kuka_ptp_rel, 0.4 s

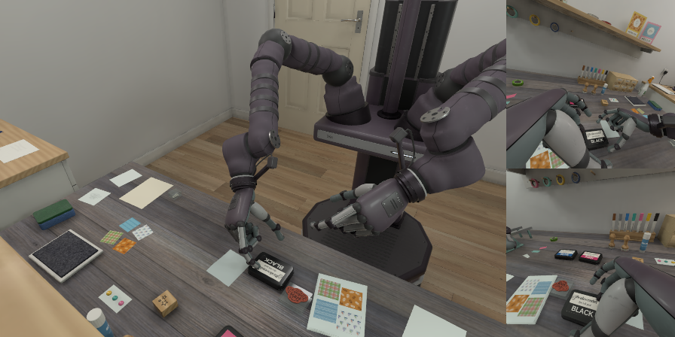R joints 7 57 21 75 -13 12 16, 788 -39 62, 0 61 -79, 100 0 0, 57, tips 15 -9 139, 15 92 141, 7 35 80, -9 32 70, -22 32 63. L joints 21 42 33 85 21 19 -9, 728 68 183, 0 -80 -60, -100 0 0, 54, tips 15 7 140, 15 -91 141, 7 -35 80, -9 -32 70, -22 -32 63. Torso joints 457. Camera 1206 244 612, -67 -50 -54, -58 82 -4

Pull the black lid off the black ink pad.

R: PTP_REL {A1 -3.80, A2 2.38, A3 -4.55, A4 -1.39, A5 -0.54, A6 -1.21, A7 1.64}
R: GRIP(57.2)
L: PTP_REL {A1 0.05, A2 -0.03, A3 0.03, A4 0.04, A5 0.02, A6 -0.02, A7 -0.03}
L: GRIP(54.2)
